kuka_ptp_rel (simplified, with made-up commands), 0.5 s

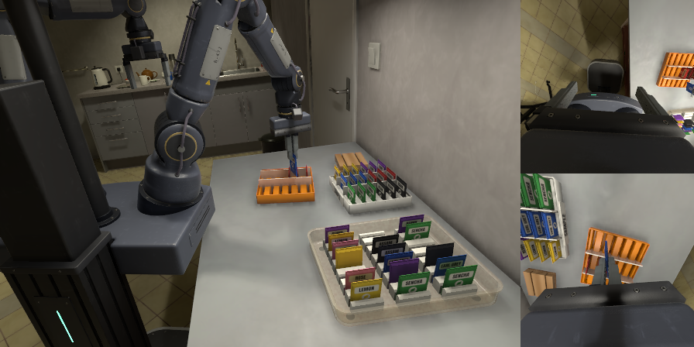R joints 65 8 25 118 -27 45 134, 281 -447 147, -1 0 -100, -38 92 0, 5. L joints -42 23 1 83 -15 88 46, 378 -1 381, 0 0 -100, 0 -100 0, 110. Torso joints 565. Base. Camera -605 -508 500, 89 17 -41, 13 -99 -11

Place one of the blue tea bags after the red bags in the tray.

R: PTP_REL {A1 -12.86, A2 5.56, A3 -0.28, A4 -2.91, A5 -4.90, A6 3.05, A7 32.53}
R: GRIP(5.7)
L: PTP_REL {A1 -0.06, A2 -0.06, A3 0.02, A4 0.02, A5 -0.01, A6 0.04, A7 0.06}
